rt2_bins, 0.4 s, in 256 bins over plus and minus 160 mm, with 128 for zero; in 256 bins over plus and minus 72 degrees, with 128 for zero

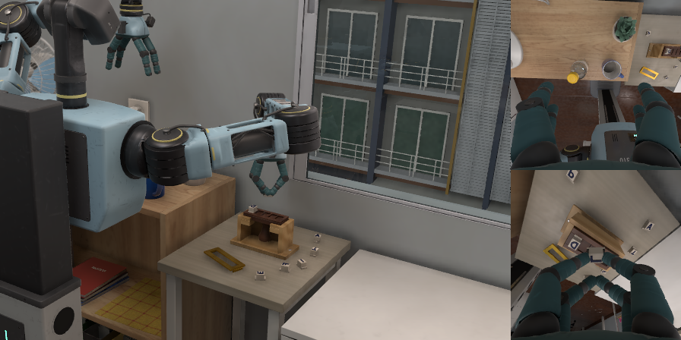R 487 -250 159, -15 -10 -98, 57 -82 0, 13, tips 18 -14 130, 19 15 131, -19 6 128, -19 -6 128. L 422 140 445, 0 0 -100, 0 -100 0, 112, tips 19 66 131, 19 -66 131, -19 -66 131, -19 66 131. Base. Camera -893 -943 753, 83 44 -33, 48 -88 4

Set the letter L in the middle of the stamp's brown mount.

0 120 119 120 128 128 183 254 128 128 128 128 128 128 128 128 128 128 128 128 128 128 128 128 128 128 0 128 128 128 128 128 128 128 128 128 128 128 128 128 128 128
